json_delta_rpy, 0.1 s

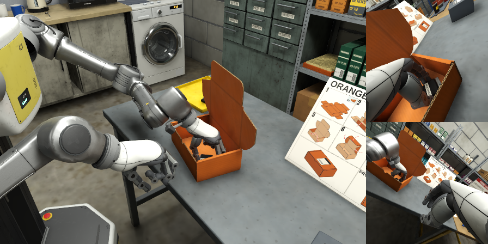R 505 -395 202, 19 6 -98, 93 31 20, 26, tips 15 30 134, 25 71 136, 7 72 135, -11 44 72. L 673 -135 24, 0 0 -100, -96 27 0, 39, tips 14 -21 134, 27 -76 136, 7 -77 136, -11 -46 60. Base. Camera 522 -872 667, 8 83 -55, 99 -12 -3

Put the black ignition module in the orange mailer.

{"left": {"position": {"x": 0.1, "y": 0.0, "z": 0.8}, "grip": 0.39}}
